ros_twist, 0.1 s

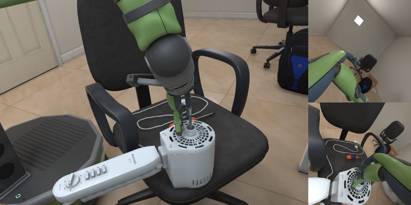R 22 -759 607, 0 -8 -100, 96 28 -2, 34, tips 23 28 147, 23 59 144, 6 95 143. L 532 -87 1014, 38 -88 -27, -92 -36 -12, 118, tips 15 27 141, 23 -110 144, 6 -110 144. Camera -432 -980 987, 72 47 -52, 50 -86 -10

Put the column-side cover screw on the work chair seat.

right_twist: {linear: {x: -0.002, y: -0.001, z: -0.025}, angular: {x: 0.00, y: 0.00, z: 0.00}}
right_gripper: {position: 0.034}
right_thumb: {thumb_x: 0.000, thumb_y: 0.000, thumb_z: 0.000}
right_index: {index_x: 0.000, index_y: 0.000, index_z: 0.000}
right_middle: {middle_x: 0.000, middle_y: 0.000, middle_z: 0.000}
left_twist: {linear: {x: 0.000, y: 0.000, z: 0.000}, angular: {x: 0.00, y: 0.00, z: 0.00}}
left_gripper: {position: 0.118}
left_thumb: {thumb_x: 0.000, thumb_y: 0.000, thumb_z: 0.000}
left_index: {index_x: 0.000, index_y: 0.000, index_z: 0.000}
left_middle: {middle_x: 0.000, middle_y: 0.000, middle_z: 0.000}
